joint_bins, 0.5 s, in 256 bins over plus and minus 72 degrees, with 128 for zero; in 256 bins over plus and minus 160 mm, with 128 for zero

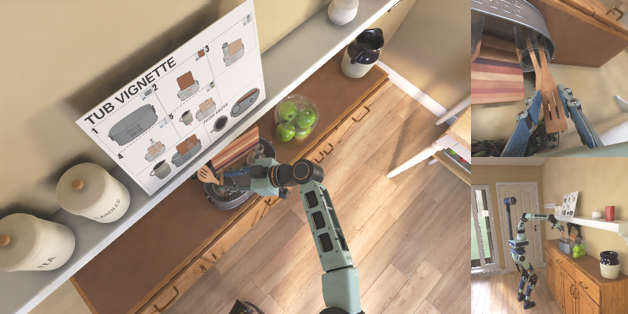R joints 106 55 64 67 2 71 -78, 382 -513 255, 72 26 -64, -29 95 5, 37. Torso joints 400. Base. Camera 231 -289 1154, 17 -32 -93, -87 -48 0

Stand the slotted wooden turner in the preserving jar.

113 140 119 106 125 141 135 51 128 128 128 128
